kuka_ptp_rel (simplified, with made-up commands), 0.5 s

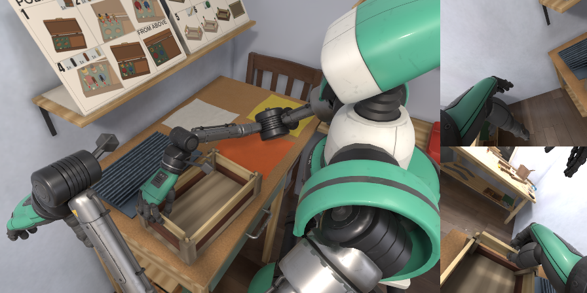R joints 49 14 -54 95 54 -68 -9, 454 112 915, -1 10 -99, 38 92 9, 4, tips 15 36 125, 21 55 126, 4 55 125, -13 66 121, -28 69 109. L joints 48 41 -6 108 43 -106 17, 522 322 1111, 0 0 -100, -100 0 0, 96, tips 15 12 123, 21 -106 124, 4 -106 125, -13 -107 122, -28 -104 102. Torso joints 285. Base. Camera 146 525 1585, 25 -72 -65, -94 -33 0

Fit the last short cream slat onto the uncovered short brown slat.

R: PTP_REL {A1 -1.31, A2 0.13, A3 -0.64, A4 -1.13, A5 -0.57, A6 1.88, A7 -1.16}
R: GRIP(0.0)
